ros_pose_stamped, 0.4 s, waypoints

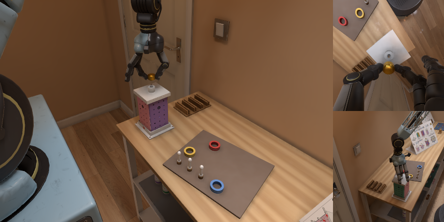R 582 413 1076, 0 0 -100, -76 65 0, 25, tips 0 -25 175, 30 95 176, 0 24 177, -30 94 177. Base. Camera 158 -308 1474, 46 68 -57, 81 -58 -3
pose: {position: {x: 0.5818, y: 0.4129, z: 1.0763}, orientation: {x: -0.416, y: 0.909, z: 0.001, w: 0.000}}
gripper: {position: 0.0252}
thumb: {thumb_x: 0.0000, thumb_y: -0.0248, thumb_z: 0.1753}
index: {index_x: 0.0303, index_y: 0.0950, index_z: 0.1761}
middle: {middle_x: 0.0000, middle_y: 0.0237, middle_z: 0.1775}
ring: {ring_x: -0.0303, ring_y: 0.0945, ring_z: 0.1766}
base: {forward: 0.0000, left: 0.0000, turn_left: 0.000}

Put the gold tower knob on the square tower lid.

pose: {position: {x: 0.5729, y: 0.4021, z: 1.0742}, orientation: {x: -0.416, y: 0.909, z: 0.001, w: 0.003}}
gripper: {position: 0.0106}
thumb: {thumb_x: 0.0000, thumb_y: -0.0044, thumb_z: 0.1674}
index: {index_x: 0.0303, index_y: 0.0946, index_z: 0.1763}
middle: {middle_x: 0.0000, middle_y: -0.0073, middle_z: 0.1635}
ring: {ring_x: -0.0303, ring_y: 0.0944, ring_z: 0.1767}
